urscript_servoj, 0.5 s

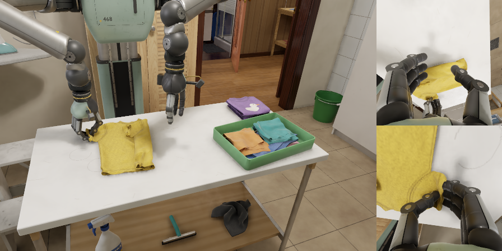R joints 97 38 -124 115 -61 -6 -124, 440 -197 817, -1 0 -100, 30 -95 0, 2, tips 0 -8 141, 23 11 145, 0 12 145, -23 11 145. L joints 102 18 -109 82 -71 11 -54, 603 78 940, 6 -6 -100, 87 -48 8, 48, tips 0 34 145, 23 -32 147, 0 -33 147, -23 -32 147. Torso joints 733. Base. Camera 1362 -164 1374, -80 32 -51, 35 94 3
servoj([1.6974, 0.6654, -2.1560, 1.9992, -1.0653, -0.1061, -2.1677]) # right
rq_move(251) # right
set_thumb([0.000, -0.008, 0.141]) # right
set_index([0.023, 0.011, 0.145]) # right
set_middle([0.000, 0.012, 0.145]) # right
set_ring([-0.023, 0.011, 0.145]) # right
servoj([1.7823, 0.3144, -1.9102, 1.4391, -1.2398, 0.2000, -0.9411]) # left
rq_move(157) # left
set_thumb([0.000, 0.034, 0.145]) # left
set_index([0.023, -0.032, 0.147]) # left
set_middle([0.000, -0.033, 0.147]) # left
set_ring([-0.023, -0.032, 0.147]) # left
set_torso([0.733])
set_base([0.000, 0.000, 0.0000])

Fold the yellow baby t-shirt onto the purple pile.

servoj([1.6922, 0.6523, -2.1507, 1.9990, -1.0666, -0.1077, -2.1546]) # right
rq_move(255) # right
set_thumb([0.000, -0.003, 0.139]) # right
set_index([0.023, 0.007, 0.144]) # right
set_middle([0.000, 0.007, 0.144]) # right
set_ring([-0.023, 0.007, 0.144]) # right
rq_move(156) # left
set_index([0.023, -0.033, 0.147]) # left
